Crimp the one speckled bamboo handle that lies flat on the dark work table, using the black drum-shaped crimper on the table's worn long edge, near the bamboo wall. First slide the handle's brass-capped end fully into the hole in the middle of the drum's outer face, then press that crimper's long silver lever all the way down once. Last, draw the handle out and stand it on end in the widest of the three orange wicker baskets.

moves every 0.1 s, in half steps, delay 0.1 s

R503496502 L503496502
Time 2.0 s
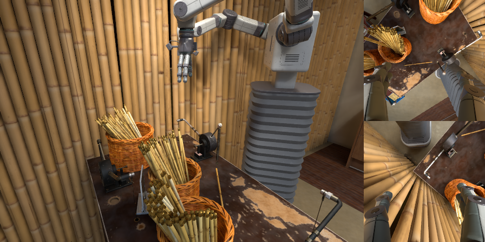C521 R503537563500600500475500403126t500425646i512574647m488574647e577457623 L503527463500600500525500597126t500575645i512426647m488426647e587435434

hold
R504498501
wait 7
L504498498500498500500
L505504489499492502500
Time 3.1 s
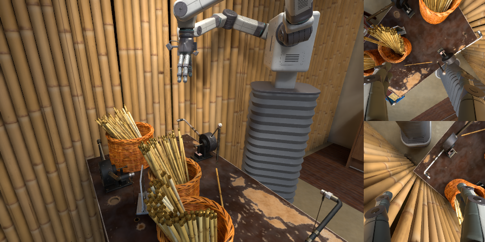C521 R503537563500600500475500403126t500425646i512574647m488574647e577457623 L503527462500600500524500597126t500575645i512426647m488426647e587435434

L508514471499480502500
L511526449499464504500
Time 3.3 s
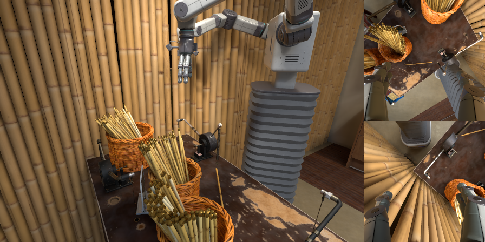C521 R503537563500600500475500403126t500425646i512574647m488574647e577457623 L504529460500600500518500598126t500575645i512426647m488426647e588435433

L517540431499452504500e517522473
L524552417499442504500e520530468
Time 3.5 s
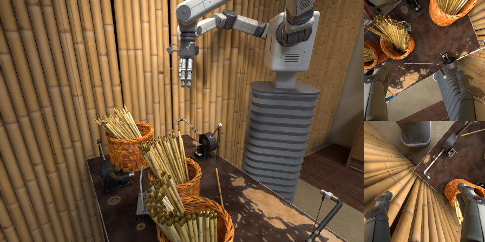C521 R503537563500600500475500403126t500425646i512574647m488574647e577457623 L505533452498600499501501600126t500575645i512426647m488426647e590437430

L533568408499430504500e523534465
L542578410500426503500e524538466
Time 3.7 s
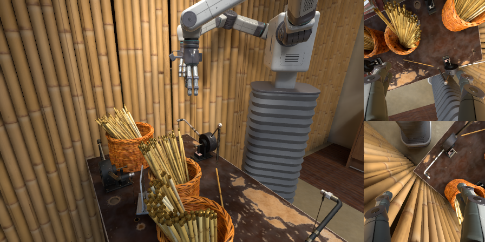C521 R503537563500600500475500403126t500425646i512574647m488574647e577457623 L508540442497600499476500597126t500575645i512426647m488426647e593441426

L552588412500422503500e525542464
L562600419500418503500e525548464
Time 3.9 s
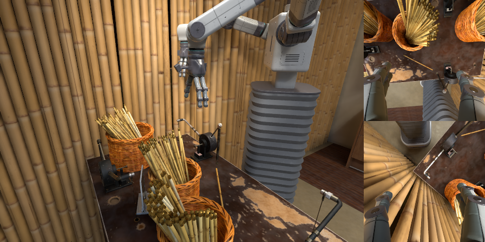C521 R503537563500600500475500403126t500425646i512574647m488574647e577457623 L513550432497600499450499586126t500575645i512426647m488426647e597445422

L567602432502420501500e523550467
L572606446501424498500e519554469
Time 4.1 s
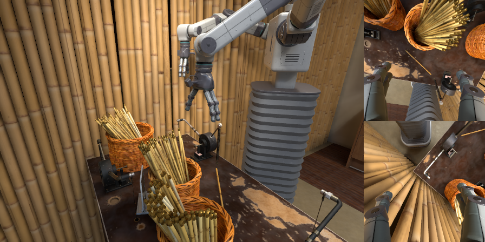C521 R503537563500600500475500403126t500425646i512574647m488574647e577457623 L521565423497600499422498562126t500575645i512426647m488426647e600450419

L570602459501430498500e517554473
L567594474501438498500e513550478
